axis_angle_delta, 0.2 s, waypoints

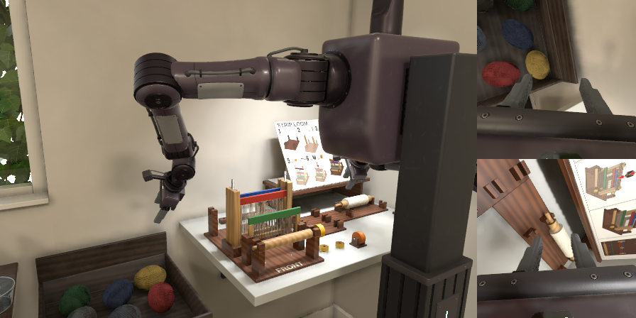R 407 -301 167, 60 -26 -76, 67 -36 65, 42. L 522 422 142, 57 23 -79, 81 -28 51, 70. Base. Camera -530 713 537, 85 -48 -21, -49 -87 0

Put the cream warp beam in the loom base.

right position: 0.7 0.2 -0.2; rotation: -0.46 0.87 0.18 0.3
left position: 0.6 0.2 -0.5; rotation: -0.30 0.95 -0.01 0.4
base: -0.1 0.0 0.0
